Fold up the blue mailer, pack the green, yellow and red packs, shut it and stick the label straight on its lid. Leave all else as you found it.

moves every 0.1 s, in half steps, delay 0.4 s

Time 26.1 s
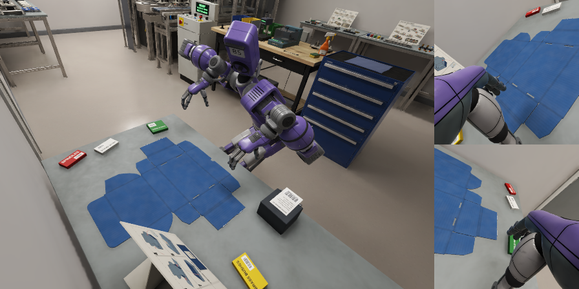C539 R486638494500600500407500464096t515488623i521606624m504606625r487607622e469594567 L540644406500600500593500536096t515512623i521394624m504394625r487393622e614646430

hold
R500496500 L500496500
R500486500e500494498 L500486500e494496496
R502472500e500484498 L502472500e490488497
R502462500e502472500 L500462502e492474497
R500454502e504466502 L500454500500500500500e492466495
R500444500500500502500e506460502 L500444500e487458491
R500444500e506460502 L500446500e489458493
R500454500e506462504 L500454500e494462496
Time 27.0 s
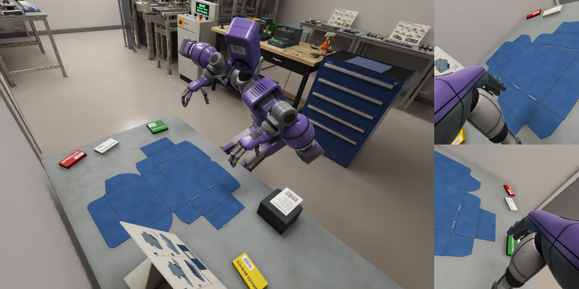C539 R487634494500600500407500464096t515488623i521606624m504606625r487607622e469592566 L540639406500600500593500536096t515512623i521394624m504394625r487393622e613644429

R500458500e504462504 L500458500e496464498
R500458500e504462504 L500458500e496462498
R500456500e504460504 L500456500e496462498
R500456500e504460504 L500454500e496460498
R498458500e504460504 L498456500e496460498
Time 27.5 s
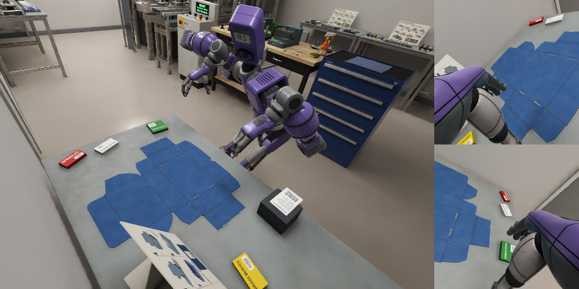C539 R487620494499600500407499464096t515488623i521606624m504606625r487607622e471582567 L540626406500600500593500536096t515512623i521394624m504394625r487393622e610633427

R498454500e506458504 L498454500e496460498
R500456500e506460504 L500456500e496462498
R500460500e504462504 L500460500e496464498
R500468500e504466504 L500468500e498470502
R498480500500500498500e502474502 L500478500e498478504
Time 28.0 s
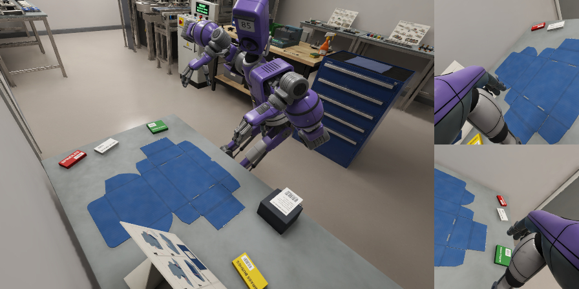C539 R487608494499600500407499464096t515488623i521606624m504606625r487607622e472571568 L540613406500600500593500536096t515512623i521394624m504394625r487393622e609622426

Re500488500 L498490498e492492501
Le496502500
hold
hold
hold
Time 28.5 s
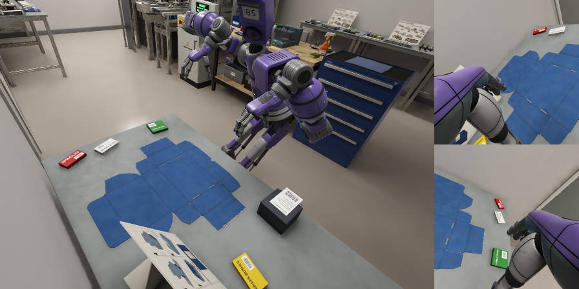C539 R486599494500600500407500464096t515488623i521606624m504606625r487607622e473561569 L540605406500600500593500536096t515512623i521394624m504394625r487393622e608614426

hold
B501501506
B503504518
B505508533
B507512547
B508514558
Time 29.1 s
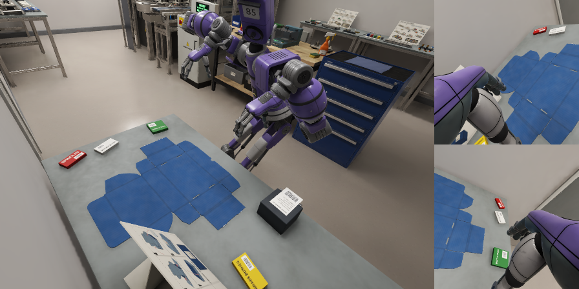C539 R486599494500600500407500464096t515488623i521606624m504606625r487607622e473561569 L540605406500600500593500536096t515512623i521394624m504394625r487393622e608614426

B509516565
B510517569
B510518571
L500500500 B510517570
B509516565
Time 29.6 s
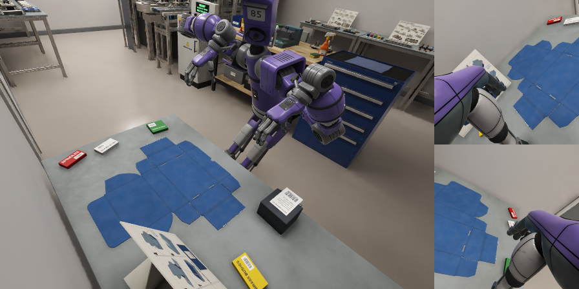C539 R494599476500600500413500451096t515488623i521606624m504606625r487607622e470561549 L559605397500600500587500548096t515512623i521394624m504394625r487393622e623614426

B508513556
B506511544
B504507530
B502503515
hold
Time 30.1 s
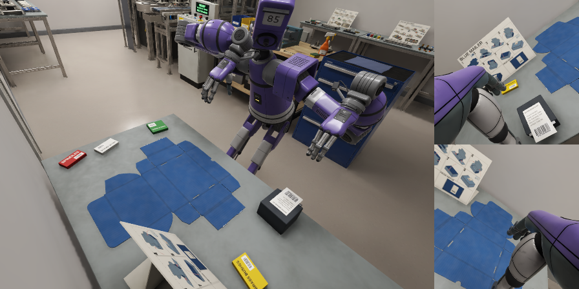C539 R514599446500600500428500431096t515488623i521606624m504606625r487607622e473561510 L597605386500600500572500569096t515512623i521394624m504394625r487393622e651614432

hold
R500500500
hold
hold
hold
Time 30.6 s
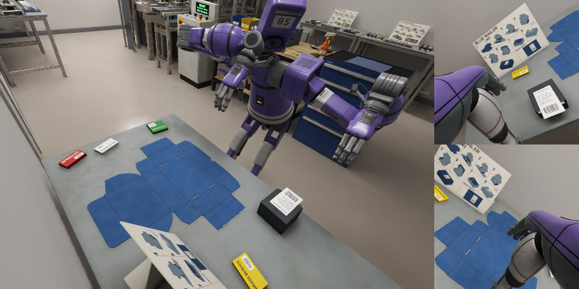C539 R524599437500600500435500424096t515488623i521606624m504606625r487607622e476561496 L613605386500600500565500576096t515512623i521394624m504394625r487393622e662614436

hold
Lt507496501i500497499m500499500
Lt537474501i501491496m500491499r500496499
Lt558443487i503475486m500478495r499487495
Lt550418467i505470479m500461483r497472485
Lt510412453i505470475m500465479r496469480
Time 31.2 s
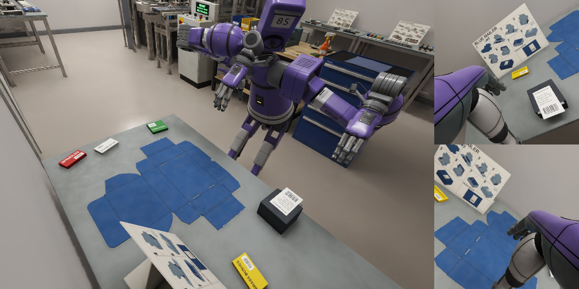C539 R523599437500600500435500424096t515488623i521606624m504606625r487607622e476561497 L612605386500600500565500576096t515512623i521394624m504394625r487393622e662614436

Lt485439464i503484485r496479484
Lt480469481i501495495m501491491
Lt488490495i499503503m500498499
Lt496506505i493527521m500519514r500511509
Lt492521512i490559528m499574520r503553521
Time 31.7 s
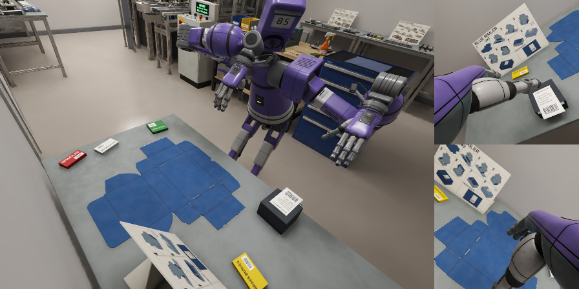C539 R523599437500600500435500424096t515488623i521606624m504606625r487607622e476561497 L612605386500600500565500576055t579430595i525365606m504356611r485366608e662614436

Lt483535511i492579520m501602486r506591498
Lt471543500i497562506m502581456r507585458
Lt473536493m502536457r504547450
Lt482522494
Lt491510497i500503499
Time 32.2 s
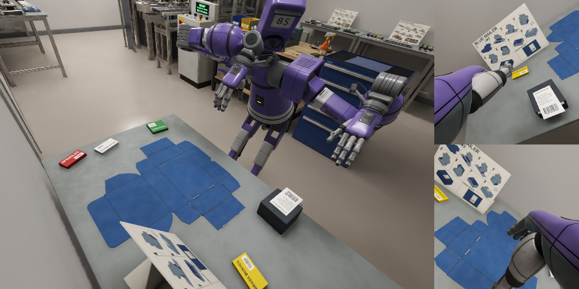C539 R523599437500600500435500424096t515488623i521606624m504606625r487607622e476561497 L612605386500600500565500576012t556407584i520385620m504375621r483375613e662614436

Lt496504498m500500495r500500495
Rt507504501i500503499m500501500 Lt497503498i501505499
Rt537527501i501509496m500509499r500504499
Rt558557487i503525486m500522495r499513495 Li501504499
Rt550582467i505530479m500539482r496528485
